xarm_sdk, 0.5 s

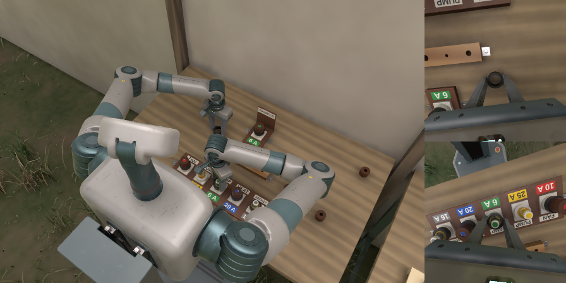R 382 42 52, 0 0 -100, 42 91 0, 46. L 623 207 16, 0 0 -100, -4 100 0, 46. Base. Camera -150 -356 1292, 45 35 -82, 56 -83 -4
right.set_servo_cartesian([382.4, 41.8, 51.8, -180.0, 0.0, 155.2])
right.set_gripper_position(305)
left.set_servo_cartesian([623.2, 206.8, 16.1, -179.8, 0.0, -177.9])
left.set_gripper_position(304)
base.move(0.0, 0.0, 0.0)

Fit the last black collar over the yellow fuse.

right.set_servo_cartesian([381.5, 41.2, 55.8, -179.9, -0.1, 155.2])
right.set_gripper_position(391)
left.set_servo_cartesian([623.2, 206.3, 15.9, -179.8, 0.0, -177.9])
left.set_gripper_position(238)
base.move(0.1, -0.1, 0.0)
